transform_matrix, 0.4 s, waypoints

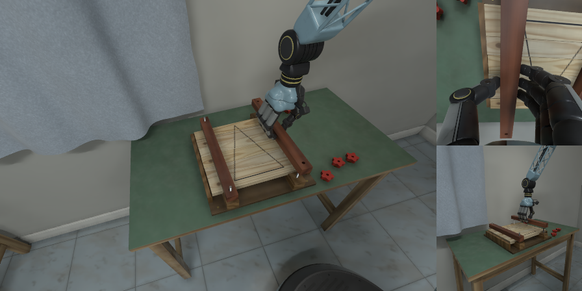R 655 -105 896, 1 5 -100, 30 95 5, 30, tips 0 -28 175, 30 26 178, 0 26 178, -30 26 178. Base. Camera 330 337 1385, 58 -34 -74, -56 -83 -5
matrix: -0.952 0.305 0.013 0.655 0.305 0.951 0.049 -0.105 0.003 0.050 -0.999 0.896; gripper: 0.030; thumb: 0.000 -0.028 0.175; index: 0.030 0.026 0.178; middle: 0.000 0.026 0.178; ring: -0.030 0.026 0.178
base: 0.000 0.000 0.000

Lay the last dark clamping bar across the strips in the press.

matrix: -0.955 0.297 0.011 0.655 0.298 0.954 0.036 -0.105 0.000 0.038 -0.999 0.881; gripper: 0.016; thumb: 0.000 -0.010 0.168; index: 0.030 0.017 0.175; middle: 0.000 0.016 0.175; ring: -0.030 0.016 0.175
base: -0.001 0.000 0.000
